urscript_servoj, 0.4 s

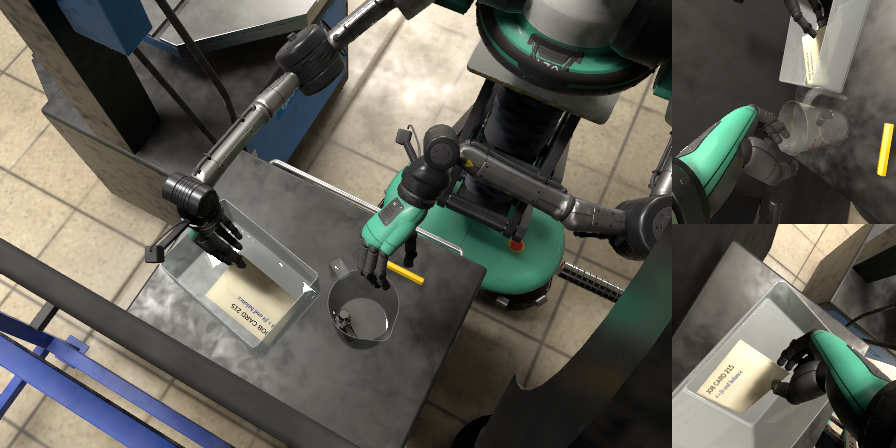R joints 66 33 -29 53 44 -102 95, 620 -351 823, 3 62 -78, -10 -78 -62, 22, tips 15 28 125, 21 65 125, 4 66 126, -13 66 121, -28 67 109. L joints 82 8 -74 97 30 -93 27, 532 -77 937, 30 40 -87, -78 63 3, 36, tips 15 -21 124, 21 -72 125, 4 -72 126, -12 -72 121, -28 -74 109. Torso joints 209. Camera 830 8 1826, -33 -21 -92, -48 88 -3
servoj([1.1485, 0.5729, -0.5074, 0.9177, 0.7736, -1.7833, 1.6667]) # right
rq_move(196) # right
set_thumb([0.015, 0.028, 0.125]) # right
set_index([0.021, 0.065, 0.125]) # right
set_middle([0.004, 0.066, 0.126]) # right
set_ring([-0.013, 0.066, 0.121]) # right
set_little([-0.028, 0.067, 0.109]) # right
servoj([1.4318, 0.1457, -1.2992, 1.6895, 0.5198, -1.6209, 0.4778]) # left
rq_move(160) # left
set_thumb([0.015, -0.021, 0.124]) # left
set_index([0.021, -0.072, 0.125]) # left
set_middle([0.004, -0.072, 0.126]) # left
set_ring([-0.012, -0.072, 0.121]) # left
set_little([-0.028, -0.074, 0.109]) # left
set_torso([0.209])

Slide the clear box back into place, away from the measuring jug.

servoj([1.2281, 0.5700, -0.5985, 0.9526, 0.6605, -1.8862, 1.6945]) # right
set_index([0.021, 0.065, 0.126]) # right
set_ring([-0.013, 0.065, 0.121]) # right
set_little([-0.028, 0.068, 0.109]) # right
servoj([1.4301, 0.3593, -1.2174, 1.9941, 0.6258, -1.6672, 0.4100]) # left
set_thumb([0.016, -0.022, 0.124]) # left
set_index([0.021, -0.073, 0.126]) # left
set_torso([0.210])
